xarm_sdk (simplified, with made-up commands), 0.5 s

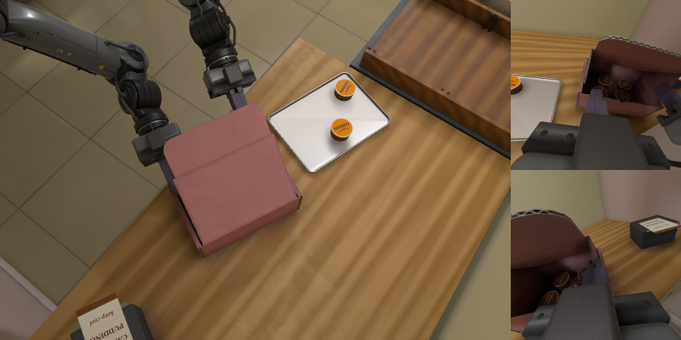R 365 -113 914, 98 -7 -19, -8 -99 -8, 2. L 304 72 924, 91 -9 -40, -6 -100 7, 0. Base. Camera 708 -153 1721, -34 22 -91, 49 87 2
right.set_servo_cartesian([365.5, -112.7, 914.3, -157.8, -78.2, -26.7])
right.set_gripper_position(15)
left.set_servo_cartesian([303.8, 71.7, 923.6, 169.5, -66.1, 6.0])
left.set_gripper_position(0)
base.move(0.0, 0.0, 0.0)

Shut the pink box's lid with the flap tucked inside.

right.set_servo_cartesian([365.6, -112.6, 914.6, -156.5, -78.5, -27.9])
right.set_gripper_position(0)
left.set_servo_cartesian([272.8, 47.7, 971.3, 172.2, -49.3, -7.4])
base.move(-0.1, 0.2, 0.0)
